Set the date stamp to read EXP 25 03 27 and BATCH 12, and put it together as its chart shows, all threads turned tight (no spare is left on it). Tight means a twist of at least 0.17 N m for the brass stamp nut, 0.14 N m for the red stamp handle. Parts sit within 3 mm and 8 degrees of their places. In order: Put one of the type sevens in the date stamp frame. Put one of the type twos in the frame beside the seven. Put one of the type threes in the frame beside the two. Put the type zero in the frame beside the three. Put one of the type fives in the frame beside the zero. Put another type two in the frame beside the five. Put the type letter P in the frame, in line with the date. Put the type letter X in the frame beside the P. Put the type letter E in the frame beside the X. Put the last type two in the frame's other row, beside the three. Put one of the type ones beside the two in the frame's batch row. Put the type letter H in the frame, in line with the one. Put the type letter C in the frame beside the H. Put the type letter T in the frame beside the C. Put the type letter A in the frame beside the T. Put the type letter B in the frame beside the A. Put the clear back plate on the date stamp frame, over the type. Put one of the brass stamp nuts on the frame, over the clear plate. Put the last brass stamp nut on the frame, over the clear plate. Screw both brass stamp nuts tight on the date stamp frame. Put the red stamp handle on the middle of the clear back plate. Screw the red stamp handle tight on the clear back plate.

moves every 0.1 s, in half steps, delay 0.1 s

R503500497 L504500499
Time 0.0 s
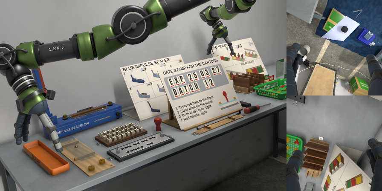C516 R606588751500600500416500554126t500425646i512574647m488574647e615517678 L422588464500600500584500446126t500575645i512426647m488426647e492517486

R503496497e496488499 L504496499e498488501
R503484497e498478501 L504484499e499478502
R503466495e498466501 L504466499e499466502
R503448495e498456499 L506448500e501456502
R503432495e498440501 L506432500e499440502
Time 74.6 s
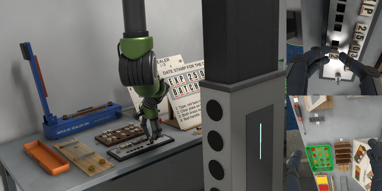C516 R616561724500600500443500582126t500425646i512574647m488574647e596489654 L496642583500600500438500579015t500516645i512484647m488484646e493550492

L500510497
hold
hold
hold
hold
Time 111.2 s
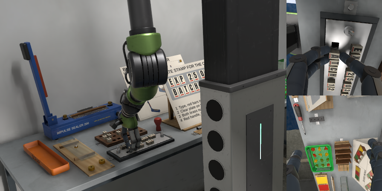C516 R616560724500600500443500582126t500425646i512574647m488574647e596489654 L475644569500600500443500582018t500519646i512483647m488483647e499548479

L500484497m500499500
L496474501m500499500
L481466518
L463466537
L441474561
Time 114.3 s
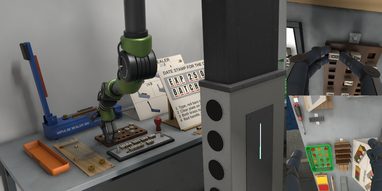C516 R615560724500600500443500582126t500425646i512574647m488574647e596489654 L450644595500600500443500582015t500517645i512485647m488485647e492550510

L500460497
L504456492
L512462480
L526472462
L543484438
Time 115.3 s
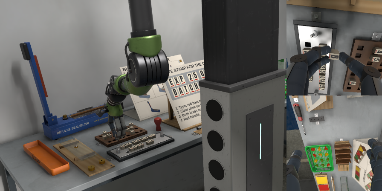C516 R616560724500600500443500582126t500425646i512574647m488574647e596489654 L463635579500600500443500582015t500517645i512485647m488485647e500550490

L555522424
L538526445
L523520467
hold
hold
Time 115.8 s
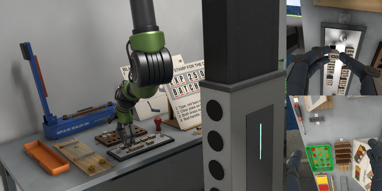C516 R615560724500600500443500582126t500425646i512574647m488574647e596489654 L471638567500600500443500582015t500517645i512485647m488485647e502547477

hold
hold
L499512496500502500500
L501520494500504500500
L502528496
L500528497
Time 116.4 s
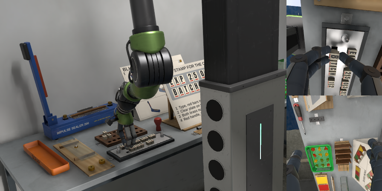C516 R616560724500600500443500582126t500425646i512574647m488574647e596489654 L472640566500600500443500582015t500517645i512485647m488485647e502547476

L500526497
L499522498t500497499i500504498m500503498
L500516497
hold
L500506497
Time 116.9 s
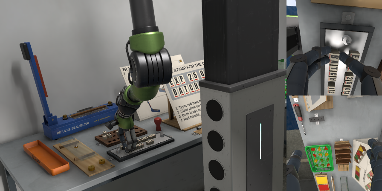C516 R615560724500600500443500582126t500425646i512574647m488574647e596489654 L472644566500600500444500583015t500517645i512485647m488485646e502547478

hold
hold
hold
Lt500498500i500502500m500501500
Lt500501500i500501500m500501500
Lt500501500i500498500m500498500
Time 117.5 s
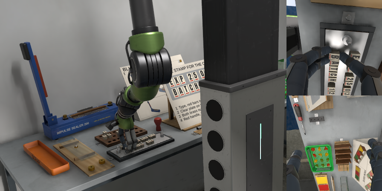C516 R615560724500600500443500582126t500425646i512574647m488574647e596489654 L472644566500600500444500583015t500517646i512485647m488485646e502547478

Lt500502500i500497500m500497500
hold
Lm500499500
Li500498500m500499500
hold
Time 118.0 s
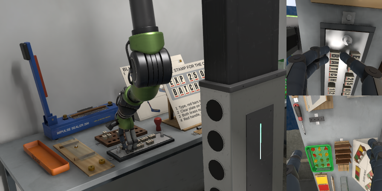C516 R615560724500600500443500582126t500425646i512574647m488574647e596489654 L472644566500600500444500583020t500520646i512482647m488482646e502547478

L499490498
L499472498
L484452502500484500500
L457438510500454500500
L423440522500422500500
L391456532500400500500
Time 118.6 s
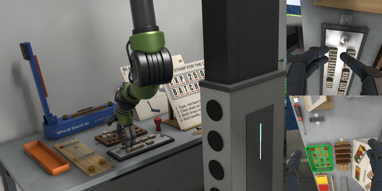C516 R616560724500600500443500582126t500425646i512574647m488574647e596489654 L470638566500600500439500579021t500520646i512481647m488481647e502547477

L368474539500390500500
L355490542500384500500
L351496543498382501500
L348498543498382501500
L351500543500384503500
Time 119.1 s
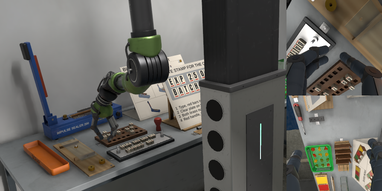C516 R615560724500600500443500582126t500425646i512574647m488574647e596489654 L447633574502600500402501522021t500520646i512481647m488481647e499550495

L354502540500386503500
L370504535497400502500
L393508528497420502500
L425508518497448502500
L456508509498470501500
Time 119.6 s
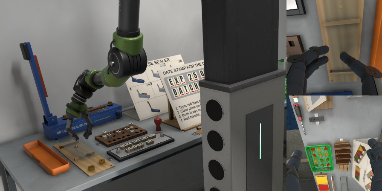C516 R615561724500600500443500582126t500425646i512574647m488574647e596489654 L422633582501600501411501454021t500520646i512481647m488481647e482548522

hold
hold
hold
hold
hold
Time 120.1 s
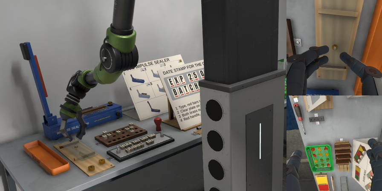C516 R616560724500600500443500582126t500425646i512574647m488574647e596489654 L416634583500600500418500443021t500520646i512481647m488481647e477545528

hold
hold
L500502500
hold
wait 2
L500508497t500504500i500496500m500496500
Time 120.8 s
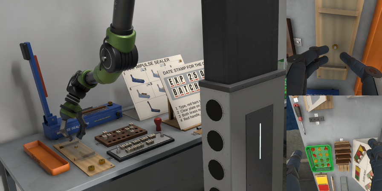C516 R616560724500600500443500582126t500425646i512574647m488574647e596489654 L416634583500600500418500443021t500520646i512481647m488481647e477545528

L499516496t500512500i500488500m500488500
L499522496t500520500i500480500m500480500
L499524496t500524500i500475500m500475500
L499524496t500520500i500480500m500480500
L499526496t500512499
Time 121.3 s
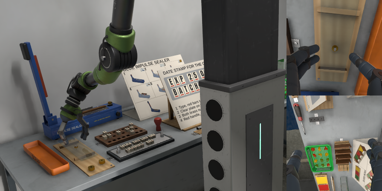C516 R615560724500600500443500582126t500425646i512574647m488574647e596489654 L416637583500600500418500443067t500543646i512459647m488459647e476545529

L499528496i500495499
L499530496
L500532497
L500532497
L500528497
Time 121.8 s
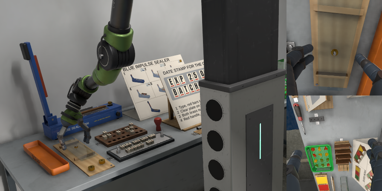C516 R616560724500600500443500582126t500425646i512574647m488574647e596489654 L416642583500600500418500443083t500551645i512451646m488451647e474544532

L499522498
L499514498
hold
hold
hold
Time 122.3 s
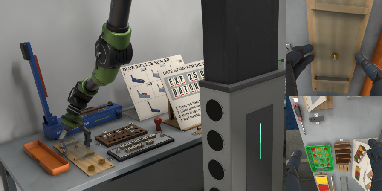C516 R616561724500600500443500582126t500425646i512574647m488574647e596489654 L416646583500600500418500443083t500551645i512451646m488451647e472542534

hold
Lt500494500i500505500m500505500
hold
Lt500494500i500505500
Lt500494500i500505500m500505500
Lt500495500i500505500m500505500
Lt500501500i500505500m500505500
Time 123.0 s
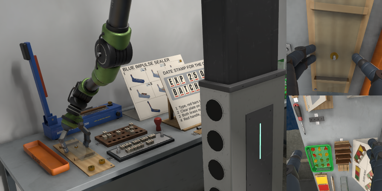C516 R615561724500600500443500582126t500425646i512574647m488574647e596489654 L416646583500600500418500443070t500544645i512457646m488457647e472542534

Lt500496500i500503500m500502500
Lt500490500i500506500m500506500
Lt500484498i500509499m500509499
Li500510499m500510499
L500500497t500485498i500511499m500511499
L499494498i500512499m500512499
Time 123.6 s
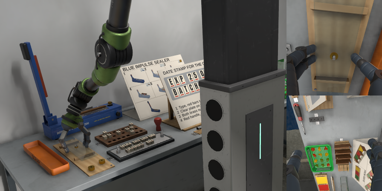C516 R615560724500600500443500582126t500425646i512574647m488574647e596489654 L416646583500600500418500443067t500542645i512458646m488458647e472542534

L500488497
L500482497
L500482497
hold
L499492498
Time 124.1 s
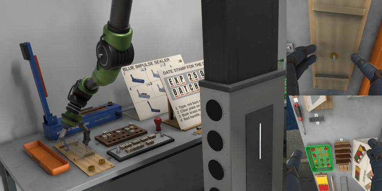C516 R616560724500600500443500582126t500425646i512574647m488574647e596489654 L416643583500600500418500443067t500542645i512458646m488458647e473543532

hold
hold
hold
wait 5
L500478497500502500500
L506456495500508500500
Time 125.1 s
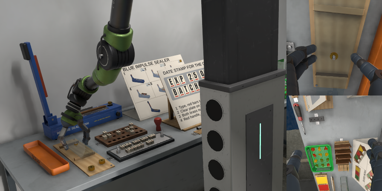C516 R616560724500600500443500582126t500425646i512574647m488574647e596489654 L416642583500600500418500443067t500542645i512458646m488458647e474543532

L536448494500528500500
L572454495500550500500
L603470496500568500500
L619482496501576502500
L625492494501580502500
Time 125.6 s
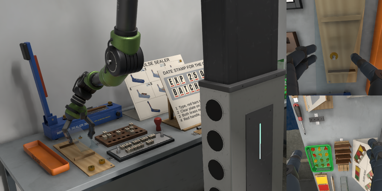C516 R615560724500600500443500582126t500425646i512574647m488574647e596489654 L424635583500600500408500460067t500542645i512458646m488458647e483548521

L626498496502582499500
L626500496502582499500
L626502496502582499500
L628502494502582499500
L629502496502582499500
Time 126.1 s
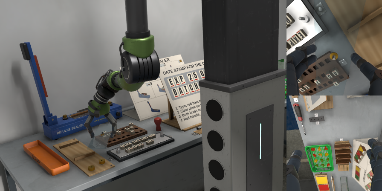C516 R616560724500600500443500582126t500425646i512574647m488574647e596489654 L448634582500600500401500512067t500542645i512458646m488458647e495551504

L630502495502584499500
L629502496502582499500
L626506496502580499500
L617510497502576499500
L593518496500562497500
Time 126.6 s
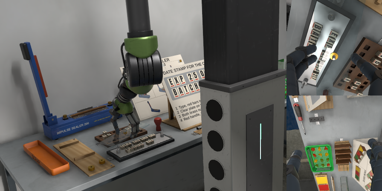C516 R616560724500600500443500582126t500425646i512574647m488574647e596489654 L472634582499600500421499562067t500542645i512458646m488458647e496550490

L566524497500544497500
L538522496
hold
hold
hold
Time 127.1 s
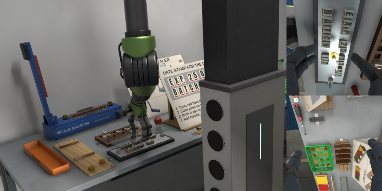C516 R615560724500600500443500582126t500425646i512574647m488574647e596489654 L485637582500600500442500582067t500542645i512458646m488458647e495549487

hold
hold
L500504500
L500508500500502500500
L501512502
L500512500
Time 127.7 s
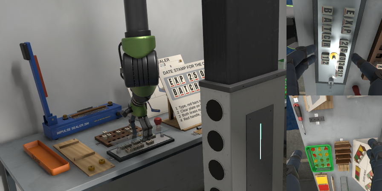C516 R616560724500600500443500582126t500425646i512574647m488574647e596489654 L485638582500600500443500582067t500542645i512458646m488458647e495549487

L500510500
hold
L499506498
hold
L499504496
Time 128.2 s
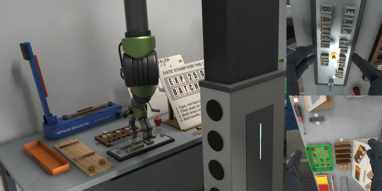C516 R615560724500600500443500582126t500425646i512574647m488574647e596489654 L485639582500600500443500582067t500542645i512458646m488458647e495550488

L499504496
L502504496
L500508497
L500510497
L499514498
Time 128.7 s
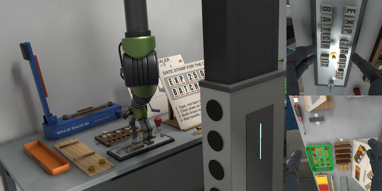C516 R615560724500600500443500582126t500425646i512574647m488574647e596489654 L485640582500600500443500582067t500542645i512458646m488458647e495550488

L499516498
L500516497
L500514497
L500512497
hold
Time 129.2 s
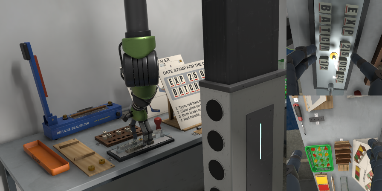C516 R615560724500600500443500582126t500425646i512574647m488574647e596489654 L485643582500600500443500582067t500542645i512458646m488458647e495550489

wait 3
L499504498t500493500i500506500m500506500
Lt500499500i500500501m500500501
Lt500501500i500499500m500499500
Lt500503500i500498500m500498500
Lt500504500i500497500m500497500
Lt500507500i500494500m500494500
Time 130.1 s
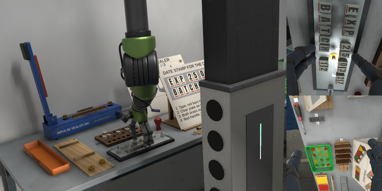C516 R616560724500600500443500582126t500425646i512574647m488574647e596489654 L485644582500600500443500582072t500544645i512455647m488455647e495550490

Li500496500m500496500
Lm500498499
Lt500501500
hold
L500490497
L500470497
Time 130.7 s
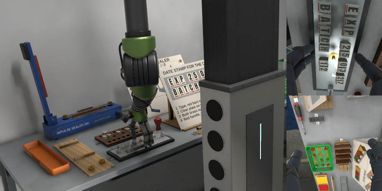C516 R616560724500600500443500582126t500425646i512574647m488574647e596489654 L485644582500600500443500582082t500550645i512451647m488451646e495550490

L483452488500490500500
L451444470500474500500
L415452450500456500500
L388466435500446500500
L372482424500440500500
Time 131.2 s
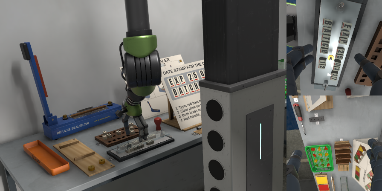C516 R616560724500600500443500582126t500425646i512574647m488574647e596489654 L478635578500600500433500574082t500550645i512451647m488451646e496549485

L364494421500438500500
L360502419498438501500
L362506420500440503500
L378514428500448503500
L400522441500458503500
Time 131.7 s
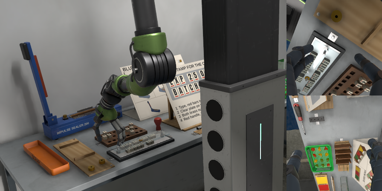C516 R616560724500600500443500582126t500425646i512574647m488574647e596489654 L453634564501600501409501542082t500550645i512451647m488451646e504548483

L431524457500472503500
L460518475
L482510486498492501500
hold
hold
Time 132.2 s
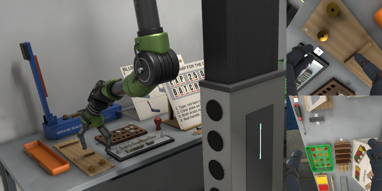C516 R615560724500600500443500582126t500425646i512574647m488574647e596489654 L442636558500600501404500528082t500550645i512451647m488451646e506549488

hold
hold
B496500500
B485500500
B473500500
B471500500
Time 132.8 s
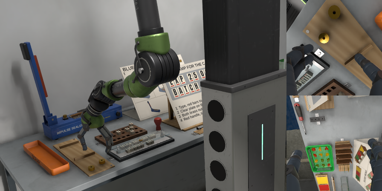C516 R617561722500600499443501582126t500425646i512574647m488574647e597489652 L443637556501600500404501527082t500550645i512451647m488451646e507549486

B481500500
hold
hold
hold
hold
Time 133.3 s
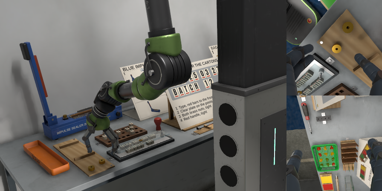C516 R622560714500600500443500582126t500425646i512574647m488574647e602488645 L448636549500600500404500527082t500550645i512451647m488451646e512549479

hold
hold
hold
hold
hold
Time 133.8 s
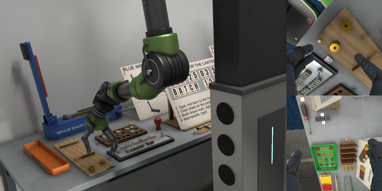C516 R622560715500600500443500582126t500425646i512574647m488574647e602489645 L448636549500600500404500527082t500550645i512451647m488451646e512549479

hold
hold
hold
hold
L501510494t500498500i500501500m500502500
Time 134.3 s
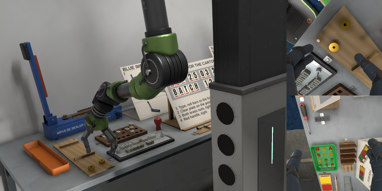C516 R621561716500600500443500582126t500425646i512574647m488574647e601489646 L447637550500600500404500527082t500550645i512451647m488451646e511549480

L499520496t500489500i500510500m500511500
L495532497t500487500i500511500m500513500
R496500498 L495536497t500488500i500511500m500512500
L496540498t500488500i500512500m500512500
L499538496t500489500i500512500m500512500
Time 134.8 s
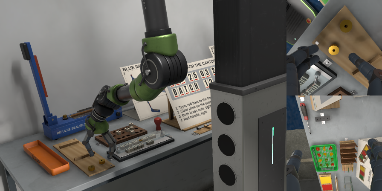C516 R621560716500600500443500582126t500425646i512574647m488574647e601489646 L447641549500600500404500527056t500537645i512462647m488464646e511549481

L500534497t500498500i500502500m500501500
L500528497t500494499i500505499m500505499
L500520497t500499500i500502500m500501500
L499512498t500494499i500506499m500505499
Lt500499500i500503500m500502500
